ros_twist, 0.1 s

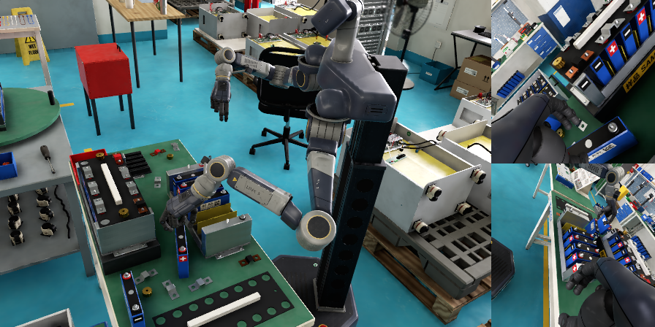R 413 -226 234, 0 0 -100, 0 100 0, 35, tips 15 22 125, 24 71 126, 6 72 125, -10 40 66, -22 39 60. L 486 352 151, 2 1 -100, -96 -27 -2, 42, tips 15 -18 124, 24 -75 126, 6 -75 125, -10 -40 66, -21 -39 59. Base. Camera 290 1222 962, 1 -83 -55, -100 -5 6

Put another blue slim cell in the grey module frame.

right_twist: {linear: {x: 0.000, y: 0.000, z: 0.000}, angular: {x: 0.00, y: 0.00, z: 0.00}}
right_gripper: {position: 0.035}
right_thumb: {thumb_x: 0.000, thumb_y: 0.000, thumb_z: 0.000}
right_index: {index_x: 0.000, index_y: 0.000, index_z: 0.000}
right_middle: {middle_x: 0.000, middle_y: 0.000, middle_z: 0.000}
right_ring: {ring_x: 0.000, ring_y: 0.000, ring_z: 0.000}
right_little: {little_x: 0.000, little_y: 0.000, little_z: 0.000}
left_twist: {linear: {x: 0.001, y: -0.002, z: -0.026}, angular: {x: 0.00, y: 0.00, z: 0.00}}
left_gripper: {position: 0.042}
left_thumb: {thumb_x: 0.000, thumb_y: 0.000, thumb_z: 0.000}
left_index: {index_x: 0.000, index_y: 0.000, index_z: 0.000}
left_middle: {middle_x: 0.000, middle_y: 0.000, middle_z: 0.000}
left_ring: {ring_x: 0.000, ring_y: 0.000, ring_z: 0.000}
left_little: {little_x: 0.000, little_y: 0.000, little_z: 0.000}
cmd_vel: {linear: {x: 0.000, y: 0.000}, angular: {z: 0.00}}
